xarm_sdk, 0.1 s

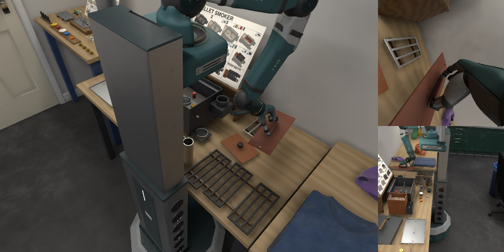R 402 -186 911, 13 -54 -83, 99 13 7, 43, tips 15 7 125, 17 85 126, 6 45 63. Base. Camera -377 -481 1658, 49 51 -70, 73 -69 1
arm.set_servo_cartesian([402.1, -185.7, 911.2, 175.5, 33.1, 95.2])
arm.set_gripper_position(383)
arm.move_thumb(15.1, 7.1, 124.5)
arm.move_index(16.6, 85.4, 125.6)
arm.move_middle(6.3, 45.3, 62.8)
base.move(0.0, 0.0, 0.0)

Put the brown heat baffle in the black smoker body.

arm.set_servo_cartesian([380.7, -150.7, 927.5, 174.0, 34.7, 98.1])
arm.set_gripper_position(249)
arm.move_thumb(16.3, 38.3, 119.6)
arm.move_index(17.4, 53.6, 119.5)
arm.move_middle(6.3, 45.4, 62.8)
